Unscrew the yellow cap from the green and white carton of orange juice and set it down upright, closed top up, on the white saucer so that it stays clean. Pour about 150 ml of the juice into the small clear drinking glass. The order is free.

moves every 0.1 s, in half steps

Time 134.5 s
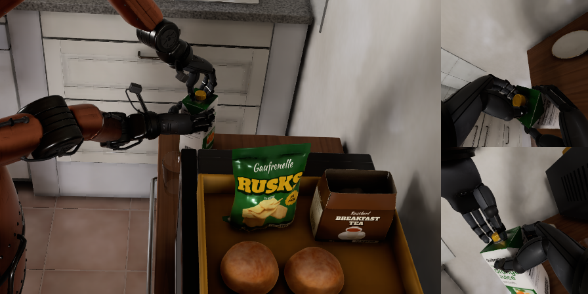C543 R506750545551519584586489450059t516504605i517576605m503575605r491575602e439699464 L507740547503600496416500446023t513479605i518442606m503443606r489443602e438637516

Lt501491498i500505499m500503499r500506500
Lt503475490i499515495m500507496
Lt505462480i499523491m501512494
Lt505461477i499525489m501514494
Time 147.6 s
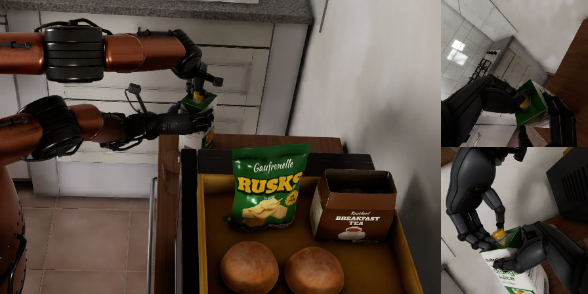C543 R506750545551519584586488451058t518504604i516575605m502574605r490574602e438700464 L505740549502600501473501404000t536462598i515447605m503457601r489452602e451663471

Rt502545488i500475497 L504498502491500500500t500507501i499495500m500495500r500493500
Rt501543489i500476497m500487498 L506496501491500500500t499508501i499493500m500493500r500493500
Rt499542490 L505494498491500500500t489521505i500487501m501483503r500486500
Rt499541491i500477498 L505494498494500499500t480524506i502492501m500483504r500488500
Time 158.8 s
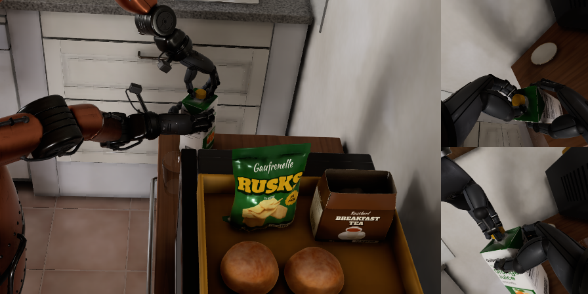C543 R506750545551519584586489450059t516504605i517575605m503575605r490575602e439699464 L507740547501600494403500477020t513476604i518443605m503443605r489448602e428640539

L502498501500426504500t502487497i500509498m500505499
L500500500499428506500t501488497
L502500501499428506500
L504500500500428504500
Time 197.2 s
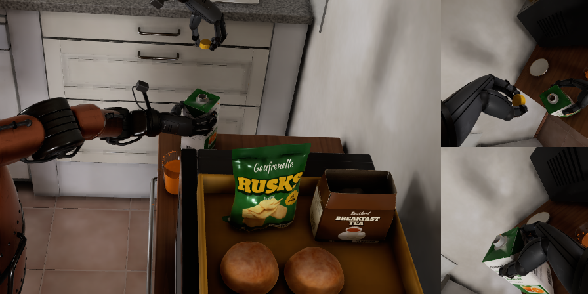C543 R508749544554511583582512445064t504501603i519576605m504578606r490580602e439699463 L508711556500600500404500526020t513477605i517444605m504444605r489448602e422631537

Rt500494499i500506500m500506500r500507500
Rt505482497i500514498m500513499r500507500
Rt507487499i499512498m500510499r500506500
R500500500t507493500i499507499r499504500
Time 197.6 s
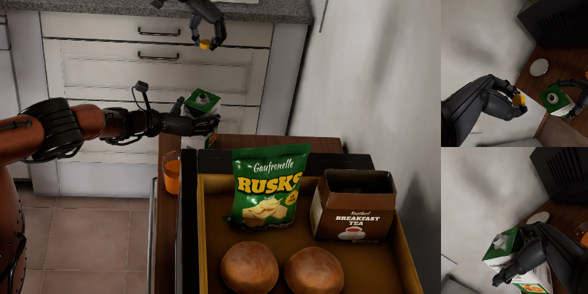C543 R508749544554511583583512445081t509486602i518589604m504590605r490588602e439699463 L508711556500600500403500526020t513477605i517444605m504444605r489448602e422631537

Rt505501501m500501500
Rt503503501
R495496493
R490492484t501502501
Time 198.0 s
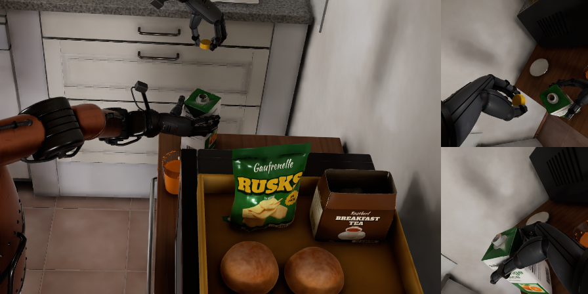C543 R507749543554511583583512445081t512489603i518589604m504590605r489590602e440699463 L508711556500600500404500526020t513477605i517444605m504444605r489448602e422631537

R483488471
R475484460 Lt501486496m500504499
R467478450
R463470445
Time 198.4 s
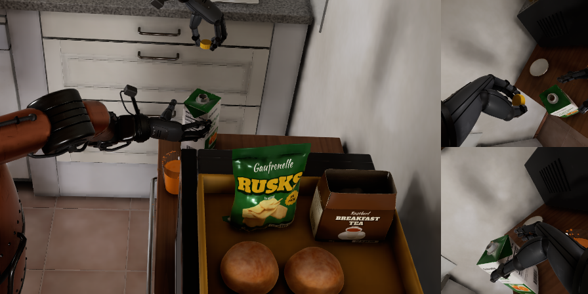C543 R501745534554511583583512445081t513490603i518589604m504590605r489590602e446689457 L508711556500600500404500526020t512477605i517444605m503444605r489448602e422631537

R460464442
R461460444
R471466456
R479476471
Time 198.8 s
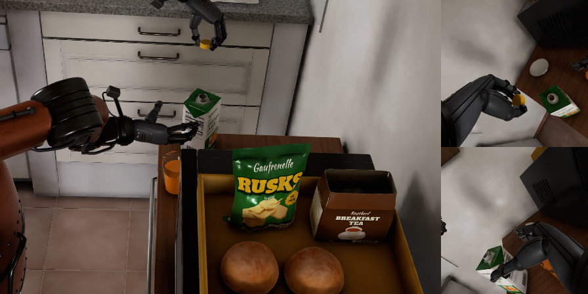C543 R494738523554511583583512445081t513490603i518589604m504590605r489590602e450677450 L508711556500600500404500526020t512477605i517443605m503444605r489448602e422631537

R489488486
hold
hold
hold
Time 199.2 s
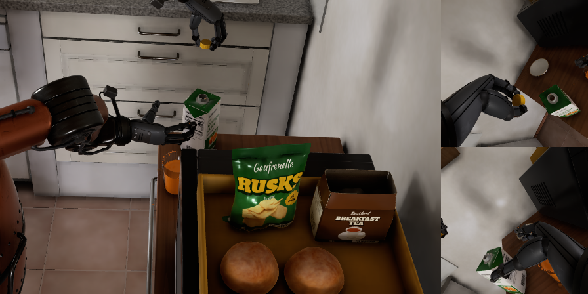C543 R493737522554511583582512445081t513490603i518589604m504590605r489590602e451675449 L508711556500600500404500526020t512477605i517443605m503444605r489448602e422631537

hold
R494496490 L508500493500498500500
R486492479 L522502484499496497500
R475486460 L537506472500494496500
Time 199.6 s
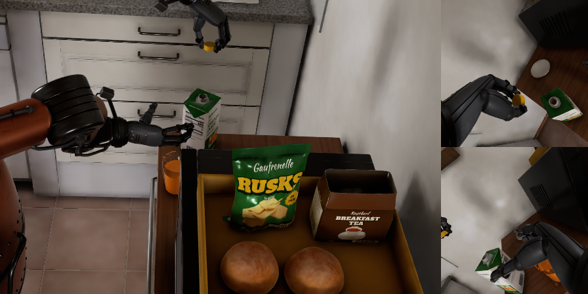C543 R491736519554511583583512445081t513490603i518589604m504590605r489590602e451674447 L511711554501600499403501524020t512477605i517443605m503444605r489448602e423632536

R466478444 L551510461500490496500
R458474432 L566514450500488496500
R453472425 L578516443499486493500
R451470421 L582518441500484491500
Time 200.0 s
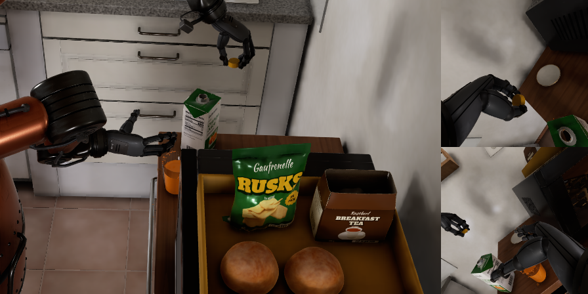C543 R481730504554511583583512445081t513490603i518589604m504590605r489590602e453666440 L526714543506600499401506515020t512477605i517443605m503444605r489448602e432636530

R452470422 L580520440500484491500
R456472428502500501500 L577524441499484493500
R462476438 L574530443499486493500
R473484457 L570536446499486493500
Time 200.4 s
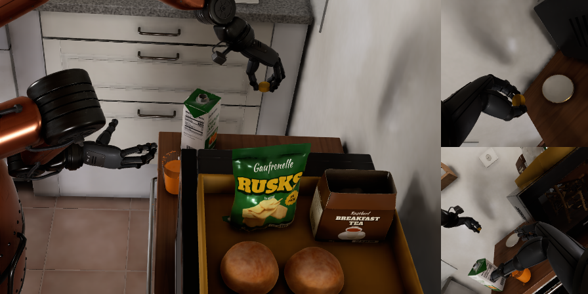C543 R473725489554511583583513445081t513490603i518589604m504590605r489590602e454659432 L543720530511599500401511504020t512477605i517443605m503444605r489448602e444645519

R482490473 L566542446499486493500
R490494488 L565544448499488493500
L563544451501488494500
L557538455500488496500
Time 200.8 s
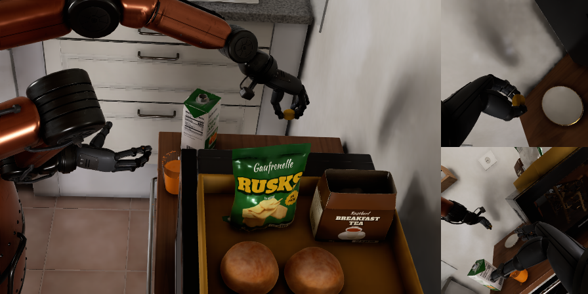C543 R471724487554511583583513445081t513490603i518589604m504590605r489590602e455658431 L557730519515599501401515494020t512477605i517443605m503444605r489448602e454661507

L545532460500490496500
L532522473500494496500
L520514483
L510506494499498497500
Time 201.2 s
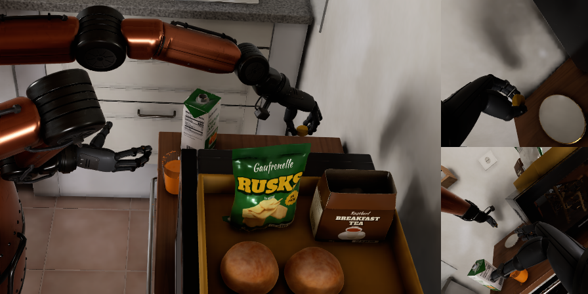C543 R471724487554511583583513445081t513490603i518589604m504590605r489590602e455658431 L564734513517599501402517491020t512477605i517443605m503444605r489448602e457675501

hold
hold
L498498499
hold
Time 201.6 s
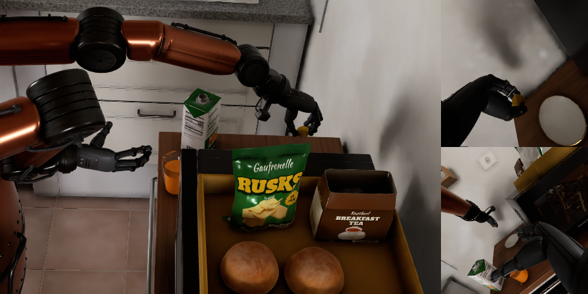C543 R471724487554511583583513445081t513490603i518589604m504590605r489590602e455659431 L564734513518598501402518490020t512477605i517443605m503444605r489448602e457676501

hold
hold
hold
L499500502
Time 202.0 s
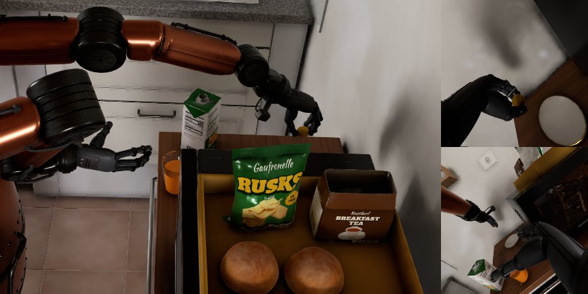C543 R471724487554511583583513445081t513490603i518589604m504590605r489590602e455659431 L564734513518598501402518490020t512477605i517443605m503444605r489448602e457676501

hold
hold
hold
R501502498 L500502500
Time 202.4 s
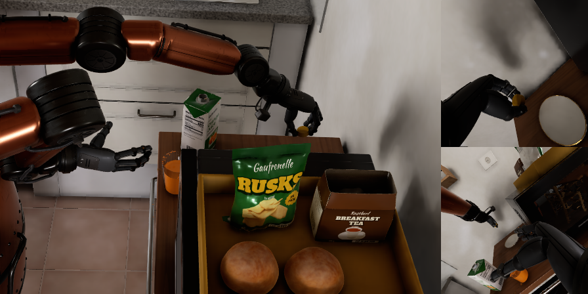C543 R471724487554511583583512445081t513490603i518589604m504590605r489590602e455659431 L564735513518598501402518490020t512477605i517443605m503444605r489448602e457676501

R501510498e499510502 L500510500e501516498
R498524499e498522504 L499524502e501528498
R497538501e499536502 L500536500e500538500
R500546500e501548503 L500546500500500500500e500546500
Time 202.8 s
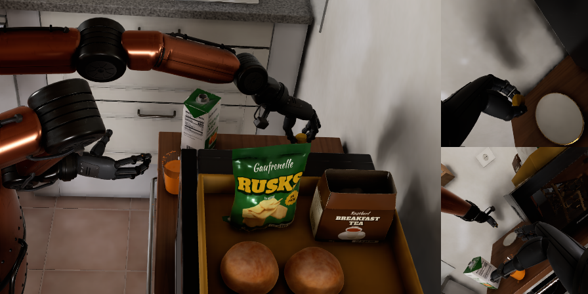C543 R471731487554511583583513445081t513490603i518589604m504590605r489590602e454663431 L564741514518598501402518490020t512477605i517443605m503444605r489448602e457682501

R500548500e503548504 L500548500e500548500
R500540500e502542501 L498540499e500540500
R498540499e500542500 L498540499e500540500
R498540499e500542500 L498540499e500542500
